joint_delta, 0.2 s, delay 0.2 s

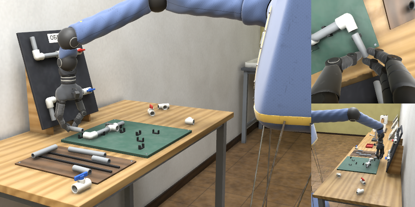R joints 99 18 -120 74 -66 16 100, 916 -115 52, -1 0 -100, 68 73 0, 6, tips 0 -15 176, 15 19 178, -15 8 175. Torso joints 760. Base. Camera 129 1412 514, 26 -94 -22, -96 -27 -1

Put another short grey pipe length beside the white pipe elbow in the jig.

R497512504528510467524494t500507497i500487495m500500500 B500500500
